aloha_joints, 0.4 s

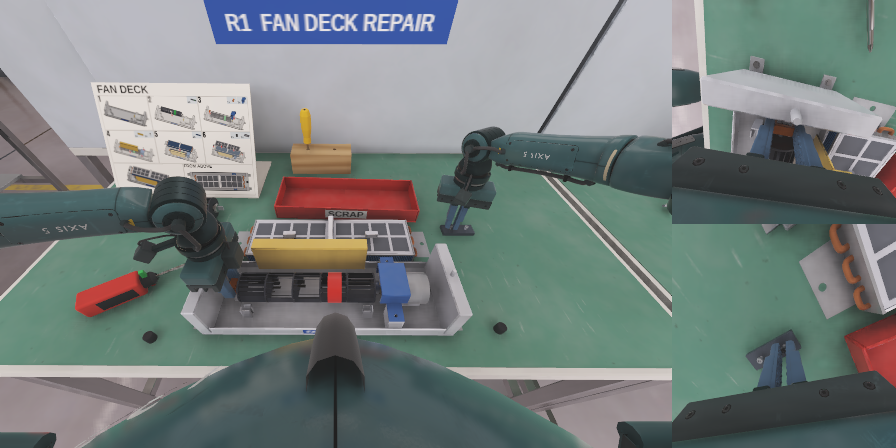R joints 91 38 -113 68 -79 74 45, 544 -296 30, -9 -1 -100, 31 95 -4, 8. L joints 86 57 -101 125 -100 78 -20, 356 203 58, 0 -2 -100, 100 0 0, 26. Torso joints 368. Base. Head 0 47. Camera 109 0 496, 68 0 -73, 0 -100 0
[1.498, 0.987, -1.769, 2.188, -1.752, 1.363, -0.354, 0.24, 1.587, 0.672, -1.975, 1.190, -1.371, 1.299, 0.789, 0.07, 0.368, 0.000, 0.000, 0.000, -0.002, 0.821]

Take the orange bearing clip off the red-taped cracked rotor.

[1.577, 1.009, -1.701, 2.213, -1.640, 1.448, -0.369, 0.00, 1.580, 0.669, -1.975, 1.185, -1.373, 1.292, 0.787, 0.18, 0.368, 0.000, 0.000, 0.000, 0.001, 0.820]
